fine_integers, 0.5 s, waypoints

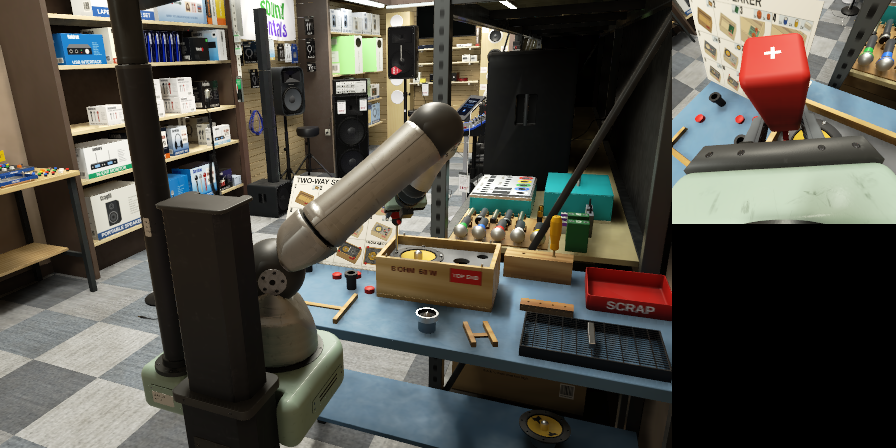R 665 -37 228, 68 44 -58, 53 -85 0, 42. Base. Camera -688 -463 655, 86 40 -31, 40 -91 -4
66451,-3657,22837,-24856,-7172,-12726,4183,0,0,0

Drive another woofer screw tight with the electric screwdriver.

66480,-3678,21995,-24986,-7224,-12571,3227,0,8,3
